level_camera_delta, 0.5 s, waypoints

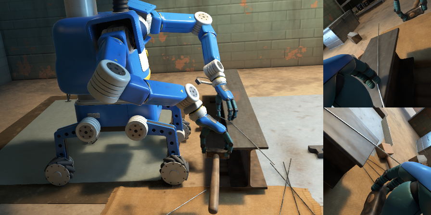R 143 571 1118, -8 99 -9, 97 6 -23, 58, tips 14 11 125, 25 79 125, 0 89 126. L 232 564 1428, -8 99 -14, -52 8 85, 60, tips 15 -9 125, 21 -84 125, 4 -85 125. Base. Camera 784, -3 33 94, 100 8 0

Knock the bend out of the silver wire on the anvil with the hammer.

R500498500499500500485t503534493i496483497m504485497 L501508506501516501501t500500500i500500500m500500500 B500500500
